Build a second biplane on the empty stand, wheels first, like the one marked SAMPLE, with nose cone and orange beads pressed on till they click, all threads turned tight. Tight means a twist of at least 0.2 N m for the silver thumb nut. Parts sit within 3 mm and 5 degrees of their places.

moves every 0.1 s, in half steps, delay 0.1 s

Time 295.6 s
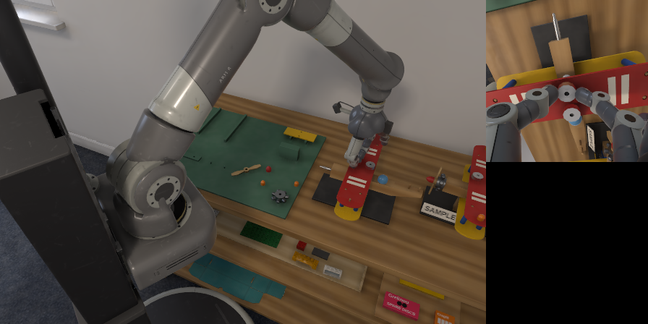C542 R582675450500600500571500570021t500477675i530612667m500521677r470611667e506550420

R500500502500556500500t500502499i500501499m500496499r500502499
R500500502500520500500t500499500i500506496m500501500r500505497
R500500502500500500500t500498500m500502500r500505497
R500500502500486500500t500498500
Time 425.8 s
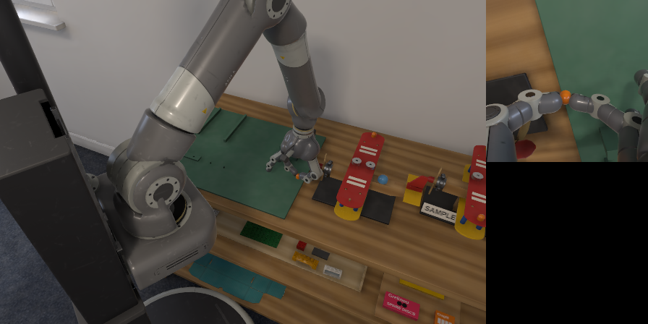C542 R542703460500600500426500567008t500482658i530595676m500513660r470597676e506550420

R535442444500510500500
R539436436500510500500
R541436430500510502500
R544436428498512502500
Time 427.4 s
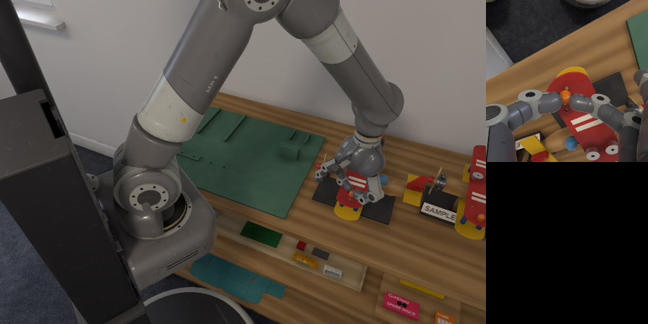C542 R569674414499600500445500583008t500482658i530595676m500513660r470596676e503536390

R500500500
hold
hold
R500504500
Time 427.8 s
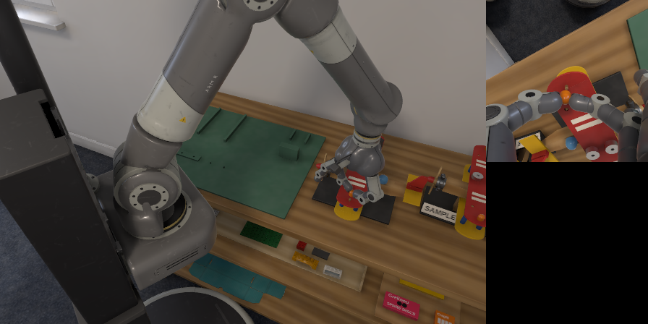C542 R569674414500600500445500583008t500482658i530595676m500513660r470596676e503535390

R500510500
R498514500
R498514500
R500514500
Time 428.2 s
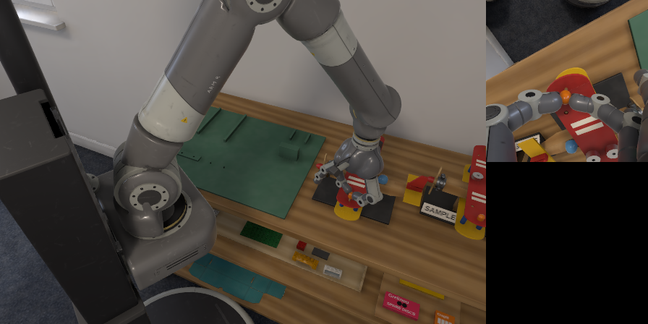C542 R569676414500600500445500583008t500482658i530595676m500513660r470596676e504536390

R500512502
R500508500
R500504500
hold
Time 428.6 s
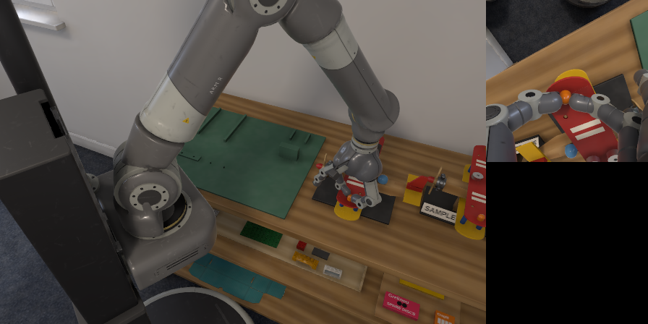C542 R569678414500600500445500583008t500482658i530595676m500513660r470596676e505537390

hold
hold
R500502500t500507496i500504498m500489495r500503498
Rt500512494i500505497m500482490r500504498
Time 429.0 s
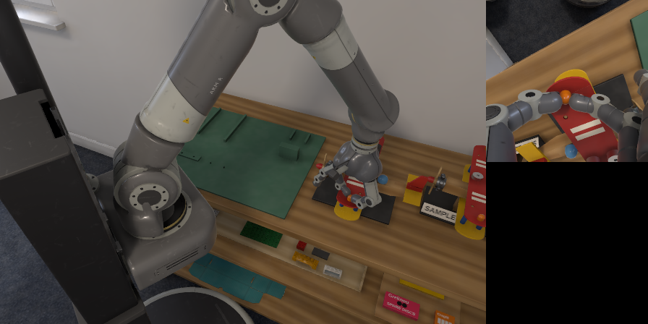C542 R569678414500600500445500583008t500482658i530595676m500513660r470596676e505537390

R500506500t500514492i500503498m500479487r500502499
R500508500t500515491i500499500m500478486r500499500
R500510500
R500512500i500497502r500497501
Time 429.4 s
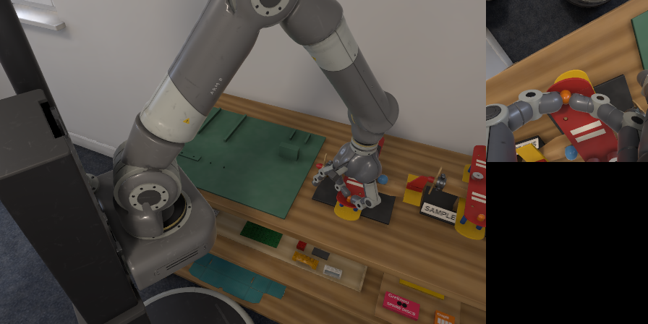C542 R569679414501600500445500583007t500482658i530598675m500513660r470598675e506538391

R500516500r500498501
R500518500
R500518502
R500518502
hold
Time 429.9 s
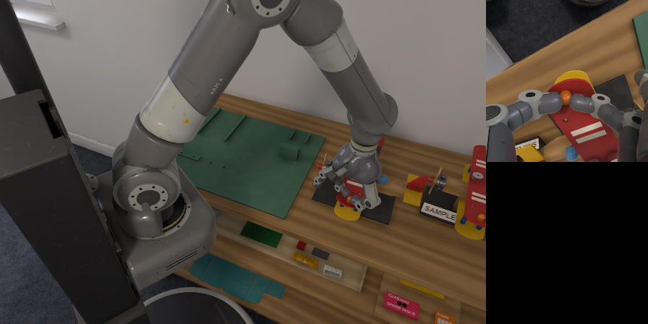C542 R569680414501600500445500583008t500482657i530595676m500513659r470595676e506538391

hold
R500516502
R500514502
R500510502
R500506502
R500502500
R500498500
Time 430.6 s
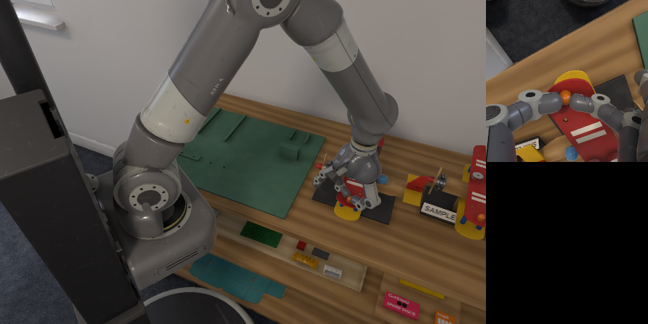C542 R569680414501600500445500583007t500482657i530595676m500513660r470595676e506538391

R500496502
R500496502
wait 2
Rt500508496m500488493
Rt500500499m500499500
Rt500498500m500501500
Rt500497500m500503500
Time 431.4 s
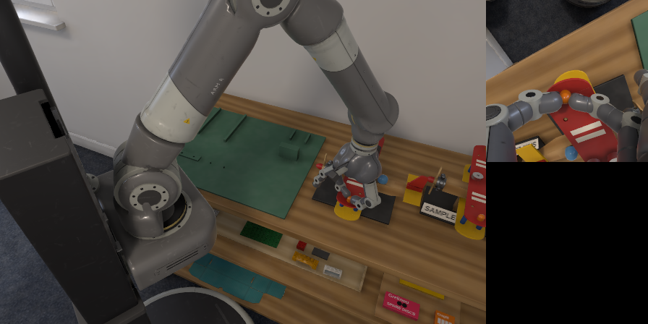C542 R569679414500600500445500583007t500482658i530595676m500512661r470595676e506538391

Rt500496500m500505500
Rt500493500i500508496m500509500r500508496
Rt500496500i500517491r500517491
Rt500498500i500517490r500517490
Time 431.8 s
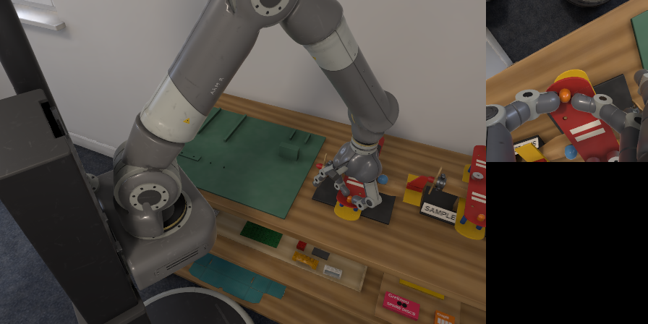C542 R569679414500600500445500583016t500478658i530596676m500517661r470596676e506538391

Ri500516489m500502499r500516489
Ri500513490r500514490
R500498498i500512491r500512491
R500494498r500508494
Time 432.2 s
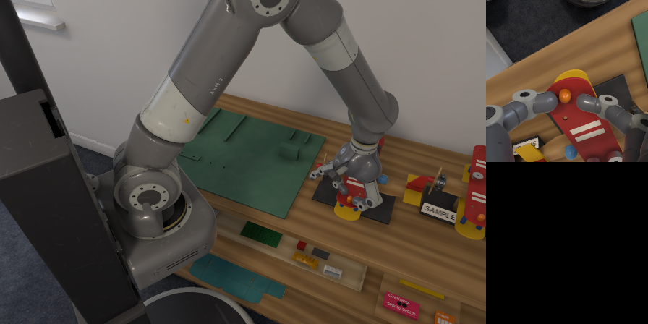C542 R569679414500600500445500583023t500476658i530616664m500522660r470616663e506538391

R500484500i500504496r500503497
R500474500e482490501
R500460500i500501499e476484499
R500446500i500505496e470480493
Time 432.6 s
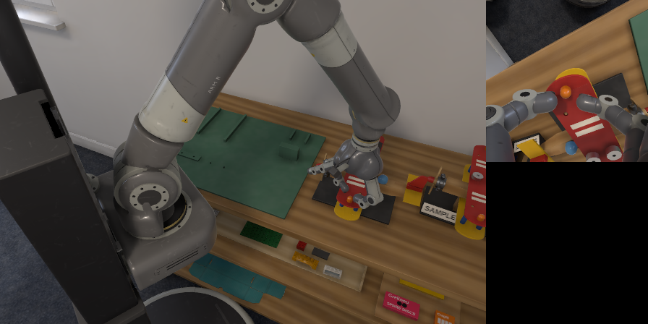C542 R569676414500600500445500583023t500476658i530622660m500522660r470622659e503536390

R500438500i500505496r500503497e466480490
R498434500i500503497r500503497
R498436500
R500444500r500503497
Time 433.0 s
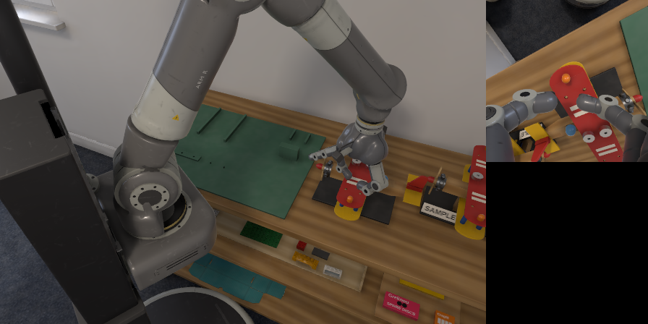C542 R569662414501600500445500583023t500476658i530625657m500522660r470619662e495531388

R502458500i500503497r500503497
R502472500r500506495
R500484500
hold
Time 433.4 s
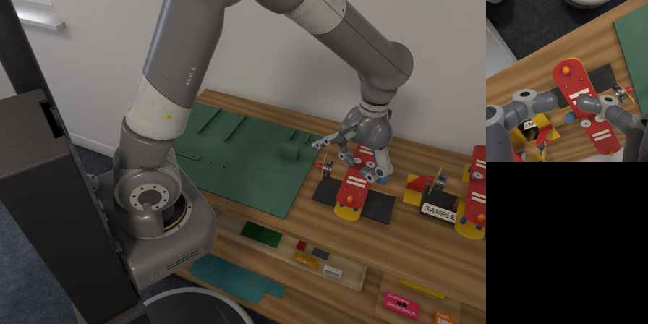C542 R569652414501600500445500583023t500476658i530622659m500522660r470618663e491529387

hold
hold
hold
hold
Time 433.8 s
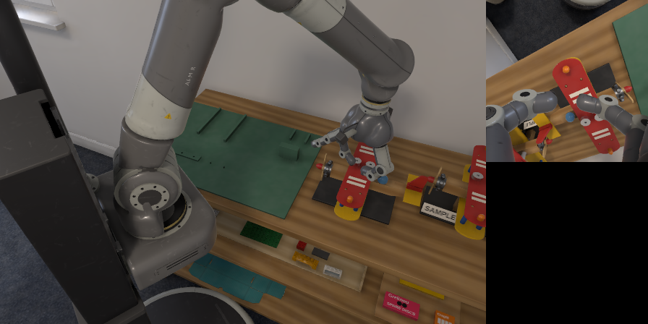C542 R569652414500600500445500583023t500476658i530622659m500522660r470624658e490529387

hold
hold
hold
hold
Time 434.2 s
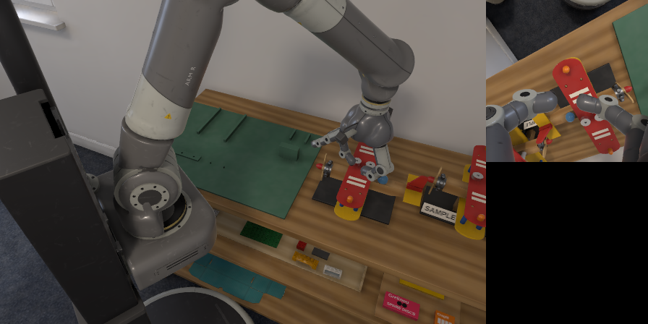C542 R569652414500600500445500583023t500476658i530622659m500522660r470624657e490529387

hold
hold
hold
hold
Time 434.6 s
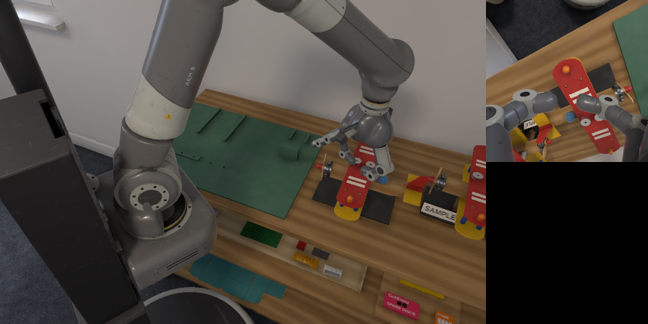C542 R569652414500600500445500583023t500476658i530622659m500522660r470624657e490529387

done
